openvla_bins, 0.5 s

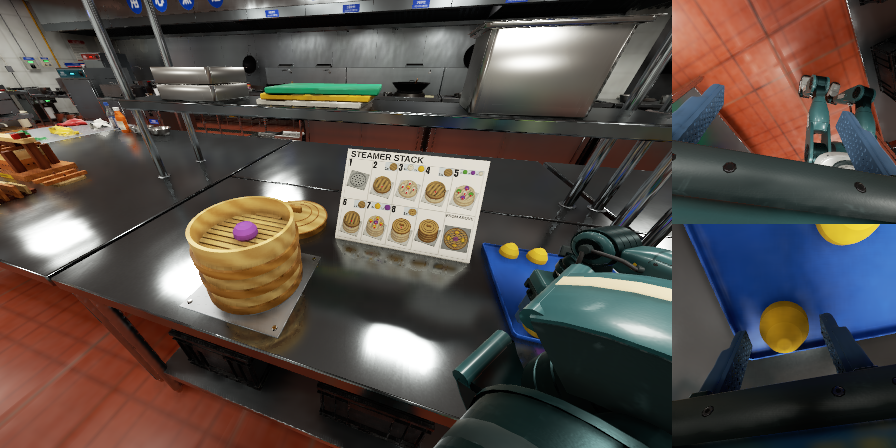R 442 209 496, 0 83 56, 96 16 -24, 68. L -523 71 35, 0 83 56, 85 -30 44, 110. Base. Head -32 34. Camera 1286, 0 -83 -56

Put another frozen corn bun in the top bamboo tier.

128 135 133 128 128 128 38 128 128 128 128 128 128 255 128 128 128 128 128
